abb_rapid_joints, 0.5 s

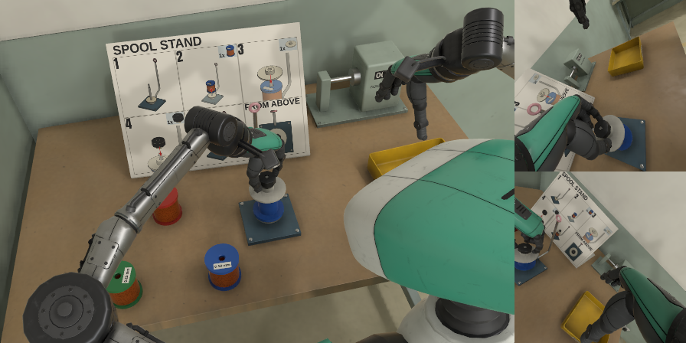R joints 113 48 -46 120 79 -115 61, 471 -160 251, 0 0 -100, 100 0 0, 96, tips 15 -12 123, 21 106 124, 4 106 125, -13 107 122, -28 104 102. L joints 131 49 -96 105 113 -60 -10, 540 71 128, 0 0 -100, -43 90 0, 21, tips 15 -22 125, 15 -72 126, 6 -44 74, -10 -40 66, -22 -39 59. Torso joints 106. Base. Camera -39 310 795, 65 -25 -72, -40 -91 -5
T_ROB_R: MoveAbsJ [112.6,47.8,-46.5,119.9,78.7,-115.4,61.2], vmax, fine, tool0;
T_ROB_R: g_MoveTo 96.0;
T_ROB_R: Set_thumb [14.9,-12.0,123.1];
T_ROB_R: Set_index [21.1,105.6,124.2];
T_ROB_R: Set_middle [3.9,106.3,125.3];
T_ROB_R: Set_ring [-12.6,106.7,121.6];
T_ROB_R: Set_little [-28.2,104.3,102.2];
T_ROB_L: MoveAbsJ [130.7,49.3,-96.4,104.7,112.5,-59.8,-10.3], vmax, fine, tool0;
T_ROB_L: g_MoveTo 20.9;
T_ROB_L: Set_thumb [14.9,-22.0,124.7];
T_ROB_L: Set_index [15.1,-72.0,126.0];
T_ROB_L: Set_middle [6.5,-43.7,73.8];
T_ROB_L: Set_ring [-10.1,-40.4,66.0];
T_ROB_L: Set_little [-21.7,-38.8,59.4];
Set_torso [105.7];
Set_base [0.0,0.0,0.0];

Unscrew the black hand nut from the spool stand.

T_ROB_L: MoveAbsJ [130.8,49.4,-96.4,104.7,112.5,-59.8,-10.3], vmax, fine, tool0;
T_ROB_L: g_MoveTo 0.5;
T_ROB_L: Set_thumb [15.8,-40.4,121.1];
T_ROB_L: Set_index [16.8,-51.1,121.6];
T_ROB_L: Set_middle [6.5,-43.7,70.8];
T_ROB_L: Set_ring [-10.1,-40.4,63.0];
T_ROB_L: Set_little [-20.7,-39.8,56.4];
